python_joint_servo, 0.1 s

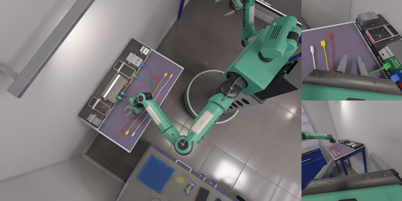R joints 7 15 25 133 -83 87 -34, 440 -225 1055, 40 92 -7, 92 -40 -2, 110. L joints 86 94 -101 108 -143 76 96, 468 721 914, 25 68 -69, 93 -36 -1, 28. Torso joints 600. Base. Camera 243 712 2238, 11 -12 -99, -75 -66 -1
right.servo_j([0.117, 0.257, 0.444, 2.328, -1.451, 1.520, -0.590])
right.gripper.move(0.110)
left.servo_j([1.499, 1.636, -1.771, 1.883, -2.490, 1.320, 1.675])
left.gripper.move(0.028)
torso.move(0.600)
base.move(0.000, 0.000, 0.000)

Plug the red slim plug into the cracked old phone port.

right.servo_j([0.115, 0.255, 0.444, 2.327, -1.452, 1.521, -0.593])
left.servo_j([1.503, 1.633, -1.782, 1.811, -2.479, 1.371, 1.750])
